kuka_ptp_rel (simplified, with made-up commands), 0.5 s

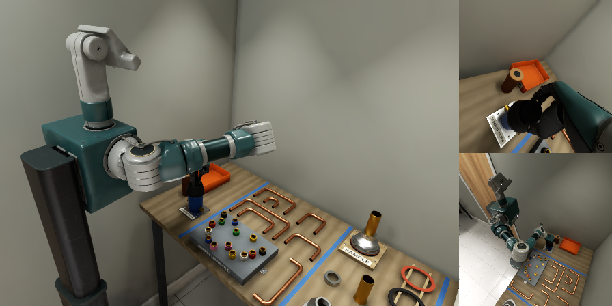R joints 95 28 -120 120 -141 59 -87, 464 24 1008, -2 0 -100, 94 35 -2, 38, tips 14 20 124, 24 74 125, 6 73 125, -10 40 65, -21 39 59. Torso joints 829. Base. Camera -329 -690 1711, 73 50 -47, 59 -81 5

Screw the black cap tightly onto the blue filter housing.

PTP_REL {A1 -8.64, A2 -14.36, A3 10.85, A4 -12.62, A5 17.03, A6 38.03, A7 41.46}
GRIP(21.8)
SET_thumb({thumb_x 1.6, thumb_y 12.0, thumb_z -5.9})
SET_index({index_x -0.4, index_y -7.0, index_z -2.6})
SET_middle({middle_x -0.9, middle_y -6.5, middle_z -3.1})
SET_ring({ring_x 0.1, ring_y -0.1, ring_z -3.8})
SET_little({little_x 0.2, little_y 0.1, little_z -2.4})
